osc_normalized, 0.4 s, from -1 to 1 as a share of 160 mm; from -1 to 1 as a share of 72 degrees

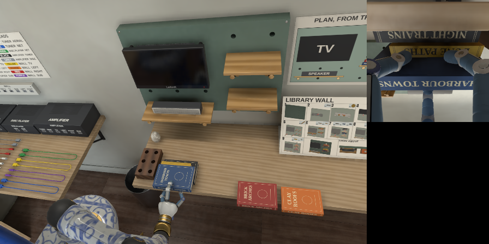R 352 -296 52, 100 2 1, -2 87 50, 56, tips 0 -36 146, 31 18 147, -31 18 147. Base. Camera -209 -682 1186, 63 27 -73, 21 -96 -18

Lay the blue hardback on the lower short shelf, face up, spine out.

[0.075, 0.004, 0.035, 0.000, 0.000, 0.000, 0.22, 0.000, 0.000, 0.000, 0.000, 0.000, 0.000, 0.000, 0.000, 0.000, 0.000, 0.000, 0.000]
